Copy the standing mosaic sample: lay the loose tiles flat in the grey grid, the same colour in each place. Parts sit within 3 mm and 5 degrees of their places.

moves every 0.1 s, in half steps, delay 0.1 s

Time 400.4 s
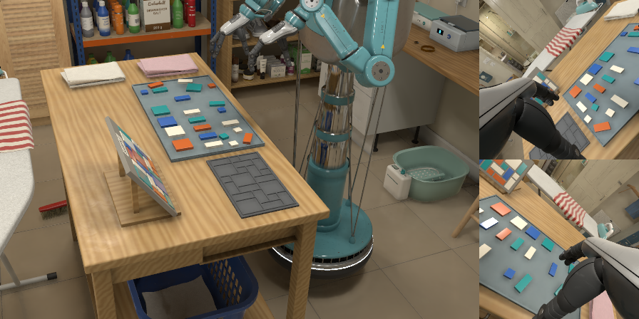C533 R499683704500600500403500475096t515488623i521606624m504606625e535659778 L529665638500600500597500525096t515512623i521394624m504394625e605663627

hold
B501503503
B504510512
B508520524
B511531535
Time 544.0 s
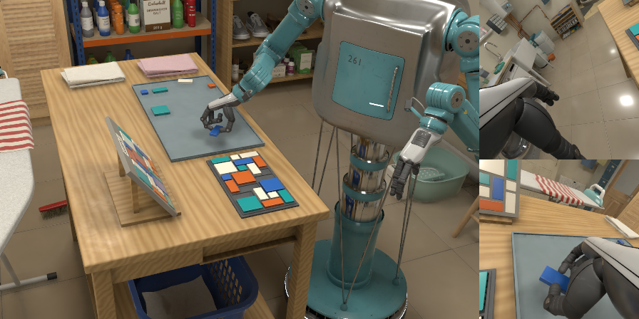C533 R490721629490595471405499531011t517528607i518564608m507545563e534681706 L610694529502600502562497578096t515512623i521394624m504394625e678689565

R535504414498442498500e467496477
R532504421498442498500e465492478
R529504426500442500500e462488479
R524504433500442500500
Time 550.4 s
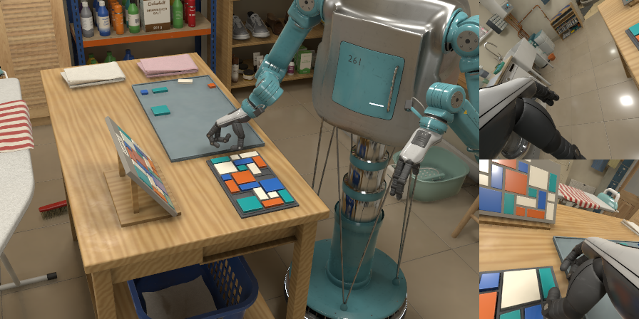C533 R495721608489594469407501536020t516522607i517571607m507544574e534691685 L610694529501600502562497578096t515512623i521394624m504394625e678689565

R443500608504548499500e503490538
R439500613502544500500e500484545
R440500615502540500500e501480549
R440500615502536500500e503478548
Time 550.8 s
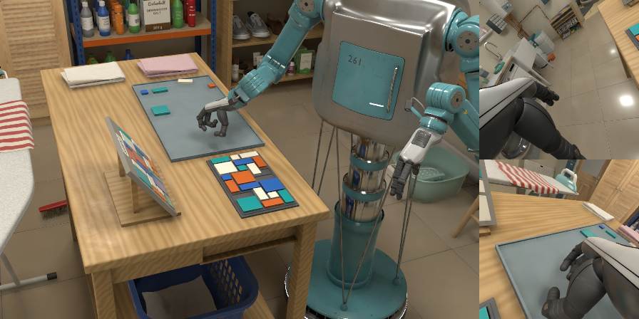C533 R481721634478595476427501569020t516522607i517571607m507544574e536688696 L609694529501600502562497578096t515512623i521394624m504394625e678689565

R438500615502530500500e503478548
R437500613502526500500e502476546
R437502613502524500500e502474544
R438502615502520500500e502472542
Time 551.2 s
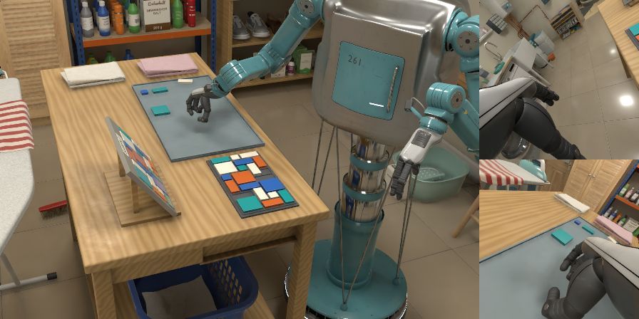C533 R470721655475595481442501581020t516522607i517571607m507544574e537684704 L610694529501600502562497578096t515512623i521394624m504394625e678689565

R438502615502516500500e501474540
R438502615500514502500e500474535
R438504615500512502500e498474531
R438504615500510502500e493474526
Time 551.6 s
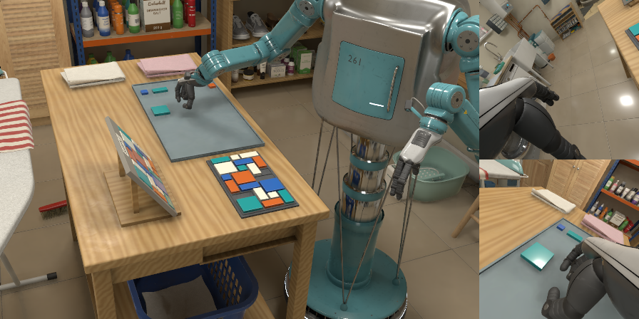C533 R456722680473595485453501588020t516522607i517571607m507544574e537678712 L610694529501600502562497578096t515512623i521394624m504394625e678689565

R438506615502508500500e486474521
R438508615502506500500e481474516
R442510606500504502500e478476512
R448510595
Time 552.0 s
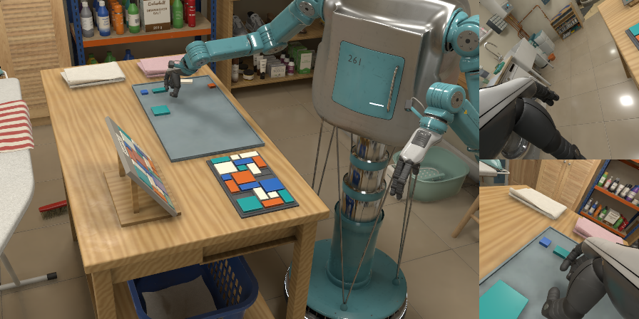C533 R443723704473595487459501591020t516522607i517571607m507544574e534673717 L610694529501600502562497578096t515512623i521394624m504394625e678689565

R461512574502502502500
R471514554
R481514532
hold
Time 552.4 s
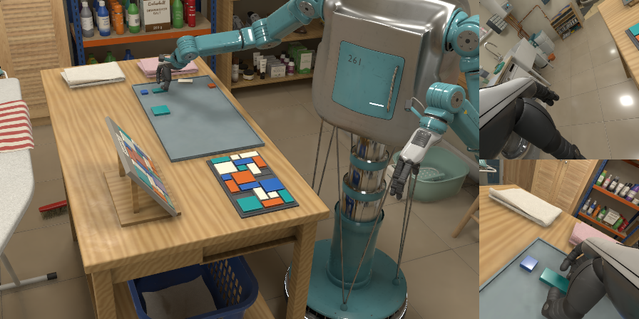C533 R434725721472595487460500592020t516522607i517571607m507544574e529669717 L610694529501600502562497578096t515512623i521394624m504394625e678689565

R498502502500500500500
hold
hold
R500516500
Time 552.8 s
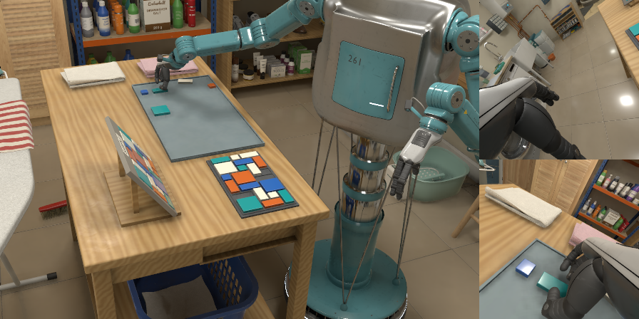C533 R433726723472595487460500592020t516522607i517571607m507544574e529669717 L610694529501600502562497578096t515512623i521394624m504394625e678689565

R502530500t501503499i500497500
R502526500t501505499i500495500
R500512500t501505500
Ri501495500
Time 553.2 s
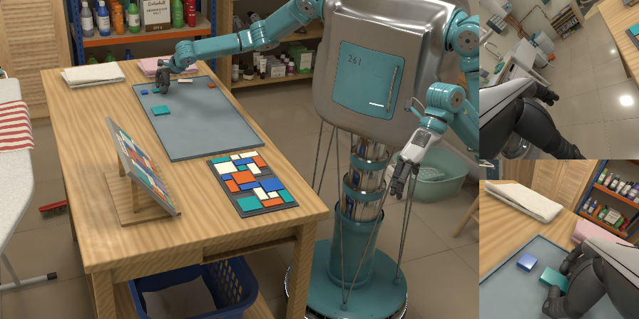C533 R433730723472595488460500592015t517526606i517568608m507544574e528670716 L610694529502600502562497578096t515512623i521394624m504394625e678689565

Ri500495500
Rt500496500i501495500
Rt500499499i500499499
Rt500503498i500498498m500500497
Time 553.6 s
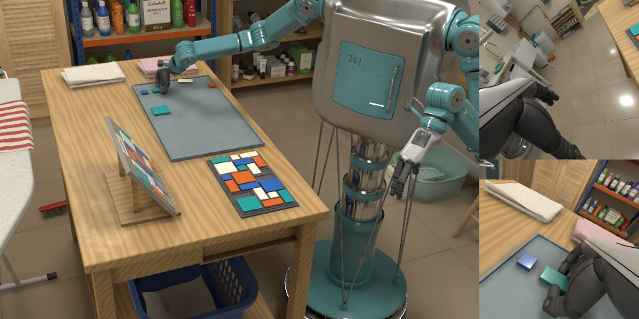C533 R433731723472595488460500592013t517525607i518563608m507544574e528670715 L610694529502600502562497578096t515512623i521394624m504394625e678689565

R500498498t500507498i500497498
R500484498m500500497
R502470498t500506498i501494498m500500497
R512470486500498500500i501493498m500500497e511490516
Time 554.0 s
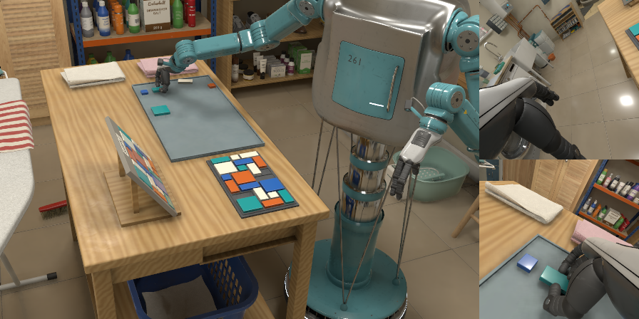C533 R433729722472595488460500592011t517528606i518564607m507544571e528670716 L610694529502600502562497578096t515512623i521394624m504394625e678689565

R524476465500494500500m500500497e521498516
R542482439500490500500m500500497e533506514
R554484419500486500500e541512513
R566488403500480500500i501492496m500500497e545514510
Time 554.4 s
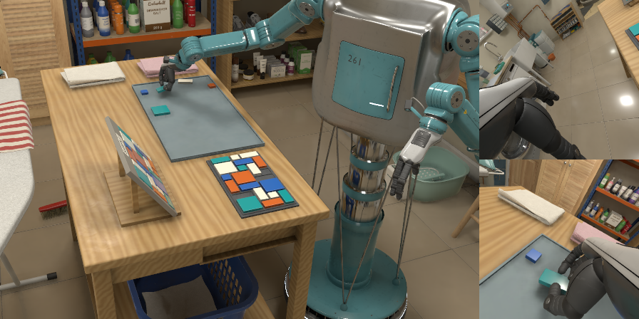C533 R440724713472595486455500589010t517529607i517564608m507544567e533670719 L609693529502600502562497578096t515512623i521394624m504394625e678689565

R572492393500476498500e542514507
R574492391500474498500e538512505
R574494391500472500500m500501498e531510502
R575496389498468500500e527508501
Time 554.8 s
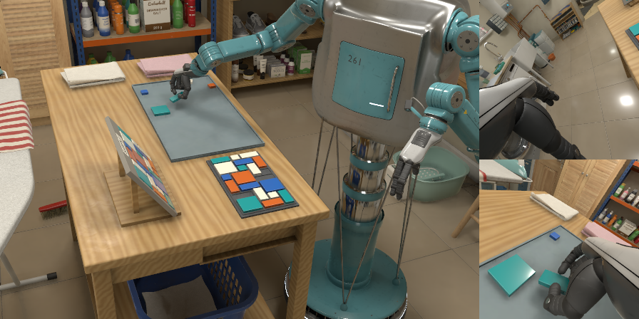C533 R455722691475595482441499580010t517529607i517564608m507544564e542673721 L610694529502600502562497578096t515512623i521394624m504394625e678689565

R575496389498464498500e520508498
R573498389500462498500e511508496
R573500389500460498500e503506495
R571500389500456498500e497504494
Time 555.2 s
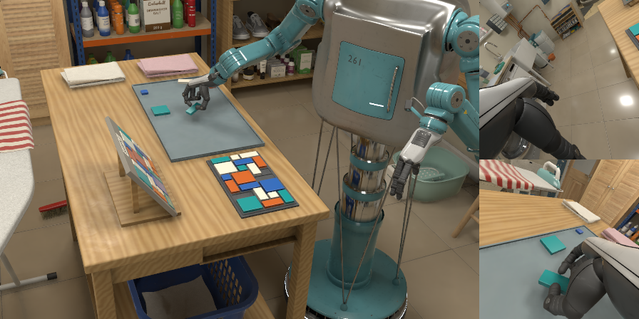C533 R471721668480595477422499563011t517529607i518564608m507545563e546675720 L610694529502600502562497578096t515512623i521394624m504394625e678689565

R572500391498452498500e491504494
R570500394498448500500e484502493
R567502398500446500500e478504490
R563502401500444498500e471502487
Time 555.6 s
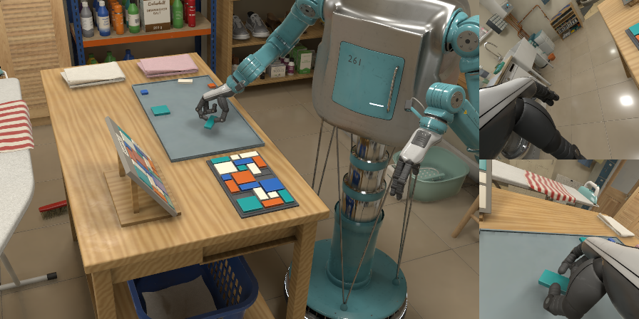C533 R486721645489595471405499532011t517529607i518564608m507545563e545676719 L610694529502600502562497578096t515512623i521394624m504394625e678689565

R560502406500444498500e467500486
R557502410498442498500e461496485
R554504417498440498500e456494484
R549504422500440498500e452494480
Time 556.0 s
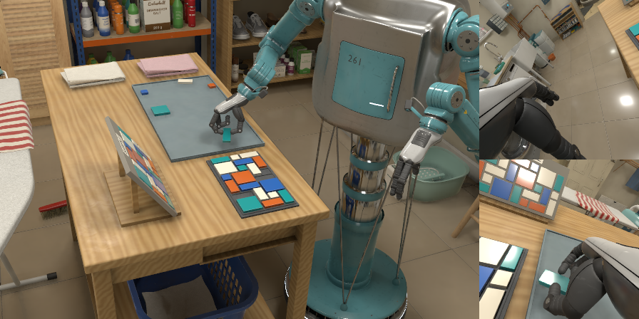C533 R499721625502595470400500491011t518529607i518564608m507545563e538676715 L610694529502600502562497578096t515512623i521394624m504394625e678689565

R544504427500440500500e447490477
R540504432498440500500e445486476
R537504436498440498500
R534506441500440498500
